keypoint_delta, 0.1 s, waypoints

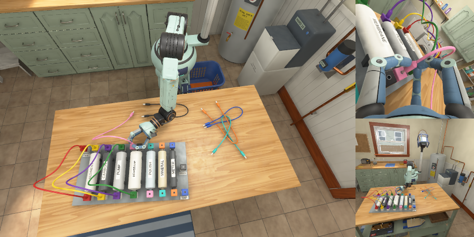R -204 833 257, -73 10 -68, -67 -29 68, 9, tips 0 -16 134, 8 8 132, -5 9 131. Base. Camera 937, 4 90 44, 100 -4 0

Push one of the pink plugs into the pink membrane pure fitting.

R497506499494496507506502495t500514491i490491491m508489491 B500499500
